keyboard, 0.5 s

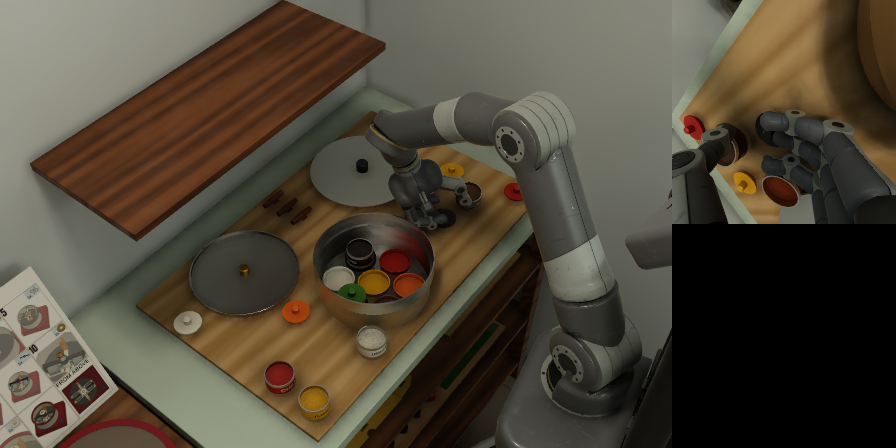R 164 1287 1237, 35 93 8, -92 36 -18, 51, tips 0 -78 174, 30 -16 152, 0 -4 167, -30 -16 152. Base. Camera 1321, -3 73 69, 100 4 0

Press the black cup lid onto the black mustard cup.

> x21
